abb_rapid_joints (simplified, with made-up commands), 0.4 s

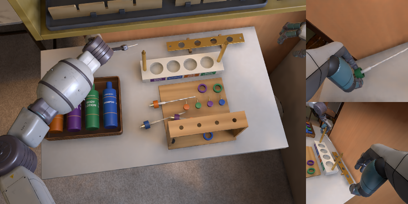R joints 115 79 -97 93 128 -40 -48, 738 -472 270, 23 21 -95, 70 64 31, 50, tips 21 23 153, 30 93 155, 6 93 154. L joints 92 36 -80 78 39 -69 66, 905 232 65, -2 7 -100, -96 -29 0, 14, tips 21 -34 153, 23 -81 155, 9 -55 79. Torso joints 481. Base. Camera 263 77 1195, 33 -4 -94, -13 -99 0
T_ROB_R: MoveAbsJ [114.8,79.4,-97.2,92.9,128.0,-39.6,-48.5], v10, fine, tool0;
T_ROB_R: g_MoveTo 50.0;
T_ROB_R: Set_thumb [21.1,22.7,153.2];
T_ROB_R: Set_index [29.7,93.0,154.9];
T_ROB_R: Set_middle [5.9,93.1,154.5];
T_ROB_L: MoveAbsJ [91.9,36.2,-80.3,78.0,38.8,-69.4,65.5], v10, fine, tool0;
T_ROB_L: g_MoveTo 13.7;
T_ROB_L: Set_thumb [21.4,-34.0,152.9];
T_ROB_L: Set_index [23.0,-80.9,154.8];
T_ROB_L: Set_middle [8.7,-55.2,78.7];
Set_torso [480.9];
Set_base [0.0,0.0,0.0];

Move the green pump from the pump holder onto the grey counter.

T_ROB_R: g_MoveTo 50.2;
T_ROB_R: Set_thumb [21.2,22.5,153.2];
T_ROB_R: Set_middle [5.9,92.3,153.9];
T_ROB_L: MoveAbsJ [91.3,36.3,-80.3,78.0,38.1,-68.8,66.0], v10, fine, tool0;
T_ROB_L: g_MoveTo 0.1;
T_ROB_L: Set_thumb [24.4,-50.0,148.9];
T_ROB_L: Set_index [25.0,-66.0,150.6];
T_ROB_L: Set_middle [8.7,-56.2,78.7];
Set_base [0.1,0.0,0.0];
